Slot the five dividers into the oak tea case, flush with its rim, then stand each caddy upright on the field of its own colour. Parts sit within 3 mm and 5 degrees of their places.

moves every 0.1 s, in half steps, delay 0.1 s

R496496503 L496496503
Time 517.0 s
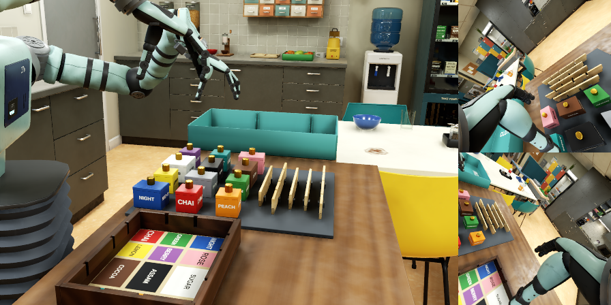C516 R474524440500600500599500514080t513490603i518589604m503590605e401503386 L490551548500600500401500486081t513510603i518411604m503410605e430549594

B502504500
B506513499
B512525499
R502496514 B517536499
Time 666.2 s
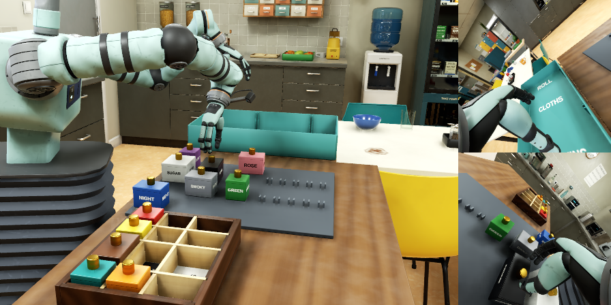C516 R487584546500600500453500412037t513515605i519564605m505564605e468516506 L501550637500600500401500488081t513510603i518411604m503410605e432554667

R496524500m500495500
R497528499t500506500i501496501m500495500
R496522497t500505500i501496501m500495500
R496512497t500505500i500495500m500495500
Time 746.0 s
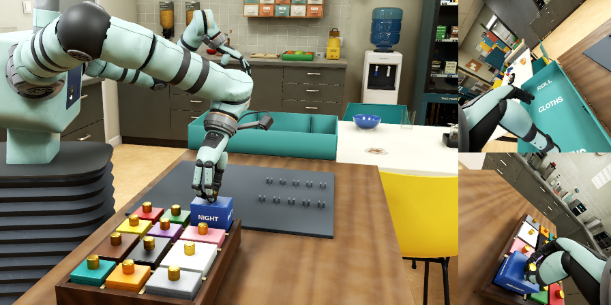C516 R490581452501600501451502413009t511528605i520552606m502548603e438508446 L501550637500600500401500488081t513510603i518411604m503410605e433555666

R496524502
R498522501
R498518501
R498512501
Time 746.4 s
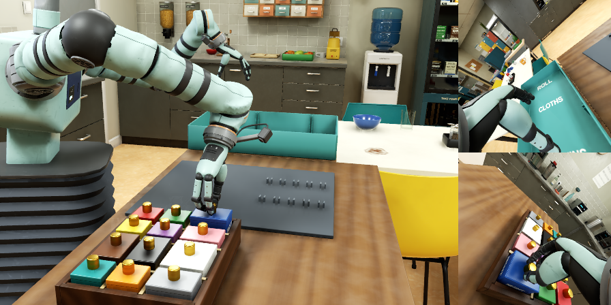C516 R490587452501600501451502413009t511528605i520552606m502548603e440510447 L501550637500600500401500488081t513510603i518411604m503410605e433555666

R498506501
R498502501
hold
hold
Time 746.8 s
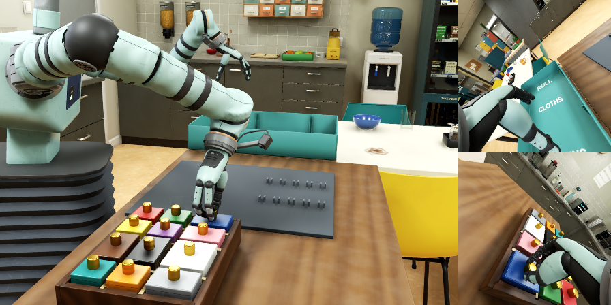C516 R490590452501600501451502413009t511528605i520552606m502548603e440512447 L501550637500600500401500488081t513510603i518411604m503410605e433555666

R496496500t502508498i499495499m501496498
R496494500t501503499i500498499m500499499
R498494501t500499500i500501500m500501500
R498488501t499499500i500501500
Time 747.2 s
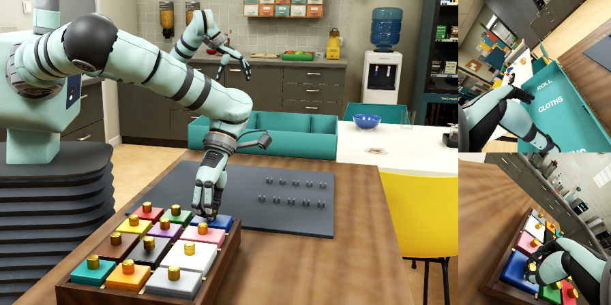C516 R490590452501600501451502413010t512528605i520553606m502548603e440512447 L501550637500600500401500488081t513510603i518411604m503410605e433555666

R498466501t499498500i500502500m500502500
R496442502t500498500i500502500m499503500
R488418503t500494500i500505500m499507501
R478400506t501490499i500509499m501513501
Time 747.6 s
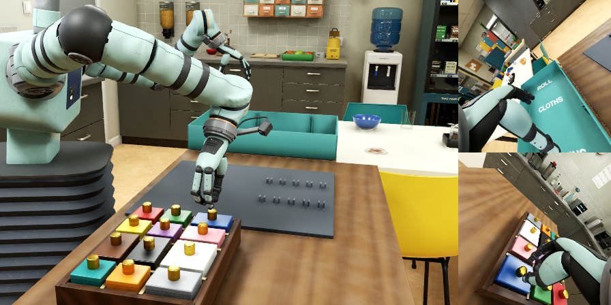C516 R490581452501600502451502413015t511525605i520555606m502551604e438508446 L501550637500600500401500488081t513510603i518411604m503410605e433555666

R462404509t501486499i500513499m502517501
R450416512t501484499i500515499m502519501
R456438510t501485500i500514500m502517501
R470462507m502509500
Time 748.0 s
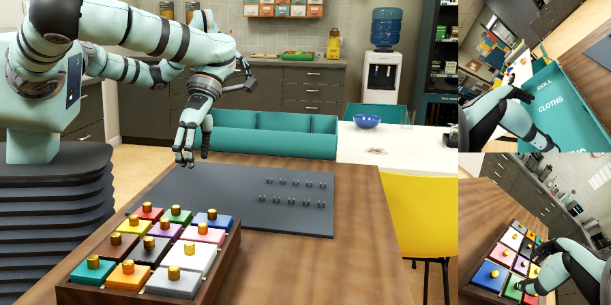C516 R482562454502600502451502413048t512510605i520570605m503571605e429500443 L501550637500600500401500488081t513510603i518411604m503410605e433555666

R485480505i500504500
Rm501500500
hold
hold
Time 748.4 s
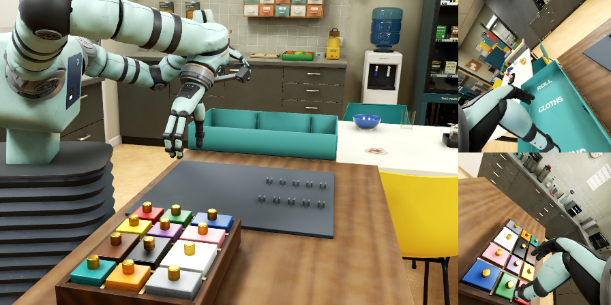C516 R479558455501600502451502413062t513502605i520576605m505577605e426499442 L501550637500600500401500488081t513510603i518411604m503410605e433555666

hold
hold
hold
hold
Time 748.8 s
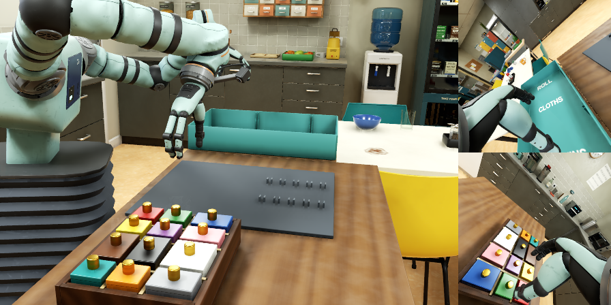C516 R479558455501600502451502413062t513502605i520576605m505577605e426499442 L501550637500600500401500488081t513510603i518411604m503410605e433555666

hold
hold
hold
